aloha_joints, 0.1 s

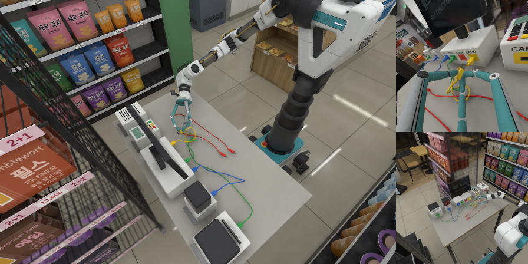R joints 7 45 -13 107 94 -41 99, 614 -194 62, 57 74 -34, 19 -53 -82, 6, tips 0 -15 197, 5 4 196, -5 4 196. Torso joints 339. Base. Camera 831 341 801, -30 -52 -80, -82 56 -6
[0.116, 0.794, -0.219, 1.864, 1.636, -0.719, 1.729, 0.03, 0.000, -0.015, 0.197, 0.005, 0.004, 0.196, -0.005, 0.004, 0.196, 0.339, 0.000, 0.000, 0.000]

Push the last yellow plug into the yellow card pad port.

[0.050, 0.730, -0.077, 1.746, 1.876, -0.726, 1.723, 0.10, 0.000, 0.011, 0.187, -0.008, -0.019, 0.186, 0.003, -0.013, 0.190, 0.339, 0.000, 0.000, 0.000]
